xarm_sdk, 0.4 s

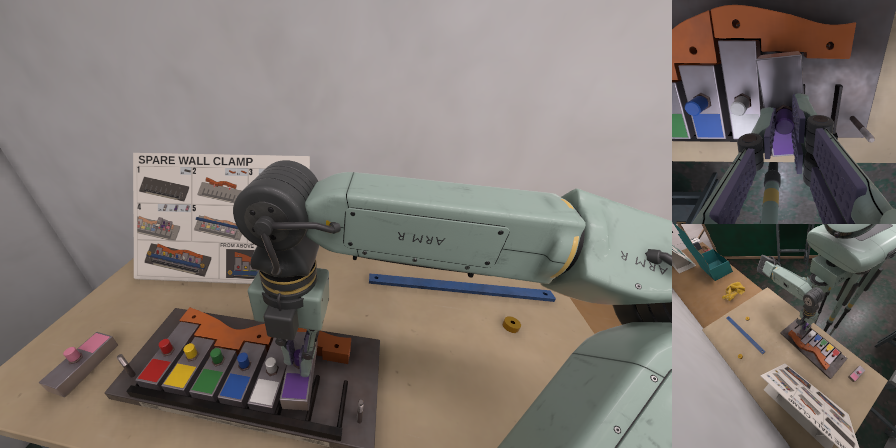R 452 155 105, 0 0 -100, 15 -99 0, 14. Base. Camera 242 28 481, 80 27 -54, 32 -95 0
arm.set_servo_cartesian([451.6, 155.4, 105.3, -179.8, -0.1, 8.4])
arm.set_gripper_position(102)
base.move(0.0, 0.0, 0.0)

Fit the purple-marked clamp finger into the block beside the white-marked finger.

arm.set_servo_cartesian([451.6, 155.4, 105.3, -179.8, -0.1, 8.2])
arm.set_gripper_position(0)
base.move(-0.1, 0.0, 0.0)
